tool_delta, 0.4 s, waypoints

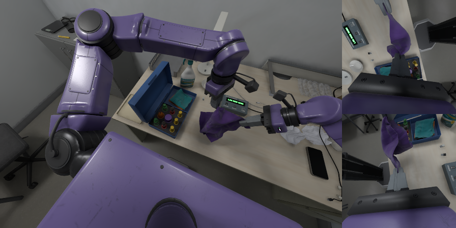R 302 436 192, -64 75 17, 39 13 91, 2. L 180 389 253, 15 98 -13, -79 4 -62, 3. Base. Head 25 62. Camera 698, 0 88 47, 100 0 0

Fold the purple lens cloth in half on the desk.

R501497479493483495501 L493511503505502467498 B500500500
